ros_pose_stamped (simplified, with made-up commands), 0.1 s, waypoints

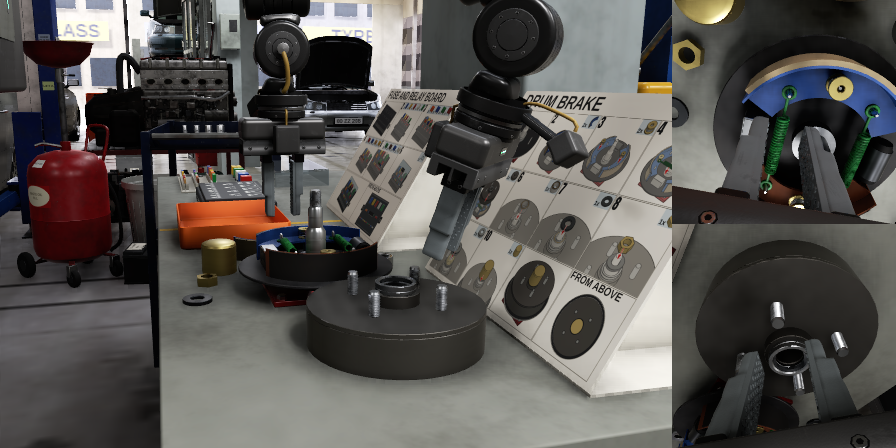R 572 -253 119, -22 22 -95, -72 -70 0, 32. L 464 33 110, 0 0 -100, 100 -2 0, 24. Camera 290 -846 274, 27 94 -21, 96 -27 0
right_pose: {position: {x: 0.5724, y: -0.2527, z: 0.1190}, orientation: {x: -0.910, y: 0.384, z: 0.145, w: 0.061}}
right_gripper: {position: 0.0320}
left_pose: {position: {x: 0.4640, y: 0.0327, z: 0.1095}, orientation: {x: -0.714, y: -0.700, z: 0.000, w: 0.001}}
left_gripper: {position: 0.0241}

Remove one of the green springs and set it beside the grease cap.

right_pose: {position: {x: 0.5731, y: -0.2528, z: 0.1185}, orientation: {x: -0.912, y: 0.380, z: 0.145, w: 0.061}}
left_pose: {position: {x: 0.4646, y: 0.0323, z: 0.0912}, orientation: {x: -0.710, y: -0.704, z: 0.000, w: 0.000}}
